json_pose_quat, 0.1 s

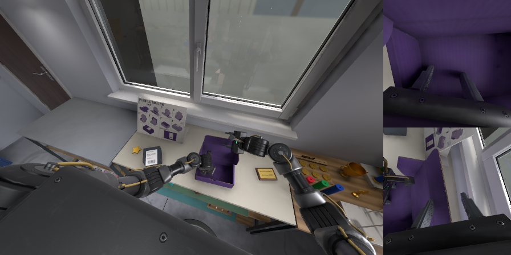R 608 1 268, 48 60 -63, 74 11 67, 60. L 494 69 16, 21 -3 -98, -16 -99 0, 59. Base. Camera 120 28 864, 62 24 -74, 36 -93 0
{"right": {"position": [0.608, 0.001, 0.268], "rotation": [0.031, 0.512, 0.745, 0.427], "gripper": 0.060}, "left": {"position": [0.494, 0.069, 0.016], "rotation": [0.008, 0.991, -0.082, 0.107], "gripper": 0.059}, "base": [0.000, 0.000, 0.000]}

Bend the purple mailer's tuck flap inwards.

{"right": {"position": [0.596, -0.003, 0.260], "rotation": [0.058, 0.497, 0.740, 0.450], "gripper": 0.020}, "left": {"position": [0.492, 0.070, 0.004], "rotation": [0.007, 0.991, -0.083, 0.103], "gripper": 0.060}}
